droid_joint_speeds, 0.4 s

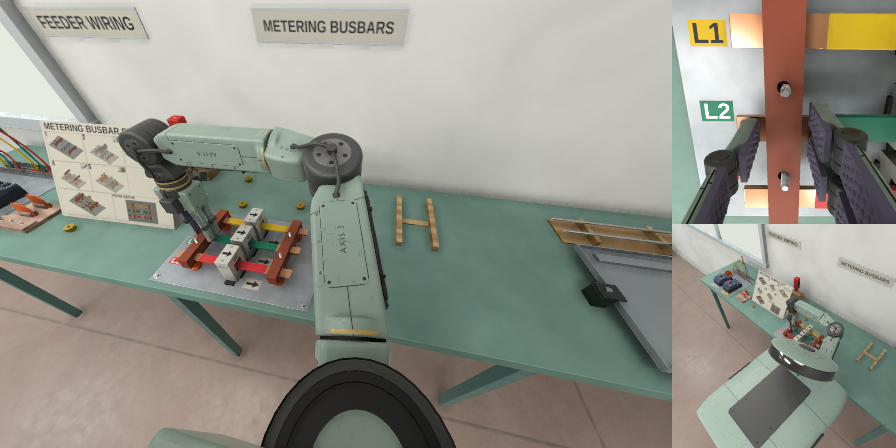R joints -9 108 -91 85 -72 90 93, 568 452 65, 0 0 -100, 1 -100 0, 35. Torso joints 621. Base. Head 12 45. Camera 236 17 503, 69 15 -71, 21 -98 0

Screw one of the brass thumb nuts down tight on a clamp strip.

[0.00, 0.01, 0.01, -0.01, 0.01, 0.02, 0.00, 0.70, 0.000, 0.000, 0.000, 0.000, 0.00, 0.00]
